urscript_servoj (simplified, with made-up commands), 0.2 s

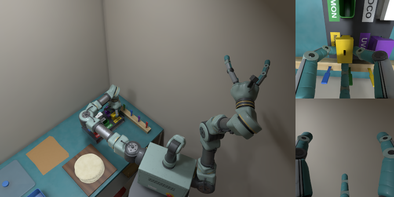R joints 164 -16 34 57 33 -147 165, 229 -145 982, 96 21 18, 27 -86 -44, 142, tips 0 -82 147, 71 41 147, -71 41 147. L joints 88 80 -87 96 -125 115 78, 399 517 111, -6 -4 -100, -18 98 -3, 35, tips 0 26 146, 23 -13 146, -21 -11 146. Torso joints 381. Base. Camera -511 -8 1533, 62 19 -76, 37 -93 7
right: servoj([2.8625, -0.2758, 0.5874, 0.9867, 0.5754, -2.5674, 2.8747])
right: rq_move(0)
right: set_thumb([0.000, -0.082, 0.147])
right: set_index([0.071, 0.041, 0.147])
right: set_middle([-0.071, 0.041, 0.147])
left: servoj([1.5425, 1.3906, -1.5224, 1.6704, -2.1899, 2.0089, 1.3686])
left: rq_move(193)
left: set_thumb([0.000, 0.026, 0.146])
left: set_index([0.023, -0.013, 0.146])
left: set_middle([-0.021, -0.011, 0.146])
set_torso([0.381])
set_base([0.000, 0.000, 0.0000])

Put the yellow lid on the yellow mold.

left: servoj([1.5281, 1.4041, -1.5137, 1.7083, -2.2025, 1.9612, 1.4164])
left: rq_move(220)
left: set_thumb([0.000, 0.015, 0.143])
left: set_index([0.011, -0.004, 0.141])
left: set_middle([-0.012, -0.006, 0.142])
set_base([0.000, 0.000, -0.0002])
